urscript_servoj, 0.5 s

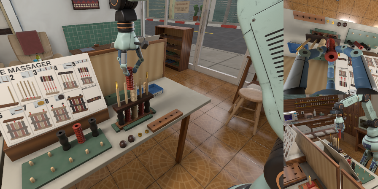R joints -4 17 79 -1 76 -65, 508 39 1133, -1 0 -100, 35 94 0, 27, tips 0 -20 146, 19 11 146, -19 12 146. Torso joints 268. Base. Camera 31 322 1360, 69 -50 -53, -59 -80 -2
servoj([-0.0777, 0.2996, 1.3827, -0.0091, 1.3220, -1.1342])
rq_move(206)
set_thumb([0.000, -0.020, 0.146])
set_index([0.019, 0.011, 0.146])
set_middle([-0.019, 0.012, 0.146])
set_torso([0.268])
set_base([0.000, 0.000, 0.0000])

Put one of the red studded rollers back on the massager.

servoj([0.0770, 0.4204, 1.0758, 0.0126, 1.5084, -1.2997])
rq_move(232)
set_thumb([0.000, -0.008, 0.141])
set_index([0.004, 0.002, 0.139])
set_middle([-0.005, 0.003, 0.139])
